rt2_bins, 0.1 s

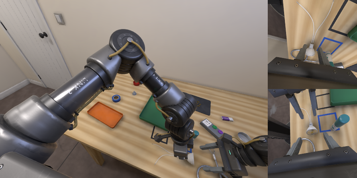R 365 -222 848, -1 57 -82, 100 2 0, 74. L 364 -126 843, 0 -29 -96, 100 1 0, 38. Base. Camera 130 24 1381, 71 22 -67, 30 -95 0

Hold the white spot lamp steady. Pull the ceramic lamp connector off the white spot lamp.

0 127 131 125 128 128 127 83 128 126 124 128 128 128 166 128 128 128
